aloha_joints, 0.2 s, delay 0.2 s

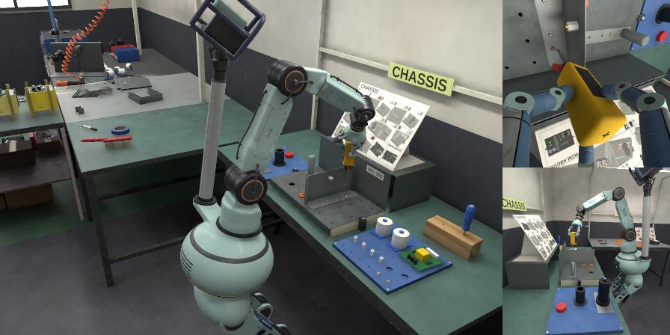R joints 3 8 103 35 52 -82, 489 90 265, 23 43 -87, 46 74 49, 40, tips 0 -25 145, 24 15 146, -26 15 145. Torso joints 250. Base. Camera -564 -1111 961, 40 80 -45, 90 -45 0
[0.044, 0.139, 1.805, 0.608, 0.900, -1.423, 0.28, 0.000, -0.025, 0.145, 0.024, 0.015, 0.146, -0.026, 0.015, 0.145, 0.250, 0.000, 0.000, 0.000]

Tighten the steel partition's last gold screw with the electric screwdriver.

[0.041, 0.198, 1.801, 0.634, 0.849, -1.450, 0.17, 0.001, 0.001, 0.131, -0.028, -0.006, 0.099, 0.024, -0.007, 0.102, 0.251, 0.000, 0.000, 0.000]
